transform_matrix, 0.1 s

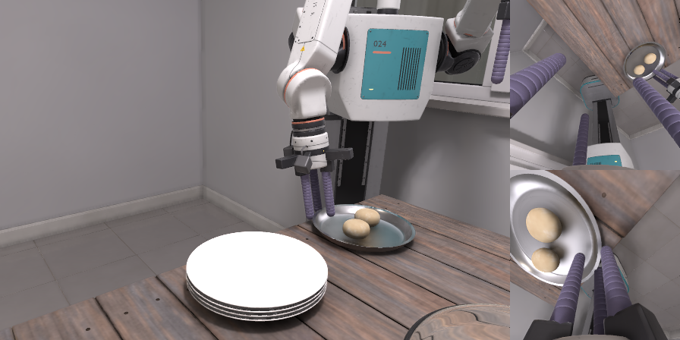R 503 -351 22, 14 16 -98, 30 -95 -11, 31. L 656 -74 300, 0 0 -100, 0 -100 0, 116. Camera 1183 -636 332, -93 20 -30, 21 98 3
right matrix: 0.945 0.297 0.139 0.503 0.276 -0.949 0.156 -0.351 0.179 -0.109 -0.978 0.022; gripper: 0.031
left matrix: 1.000 0.000 -0.002 0.656 0.000 -1.000 0.002 -0.074 -0.002 -0.002 -1.000 0.300; gripper: 0.116

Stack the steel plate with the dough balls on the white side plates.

right matrix: 0.944 0.298 0.140 0.486 0.277 -0.949 0.152 -0.368 0.178 -0.104 -0.978 0.023
left matrix: 1.000 0.000 -0.001 0.656 0.000 -1.000 0.001 -0.074 -0.001 -0.001 -1.000 0.300
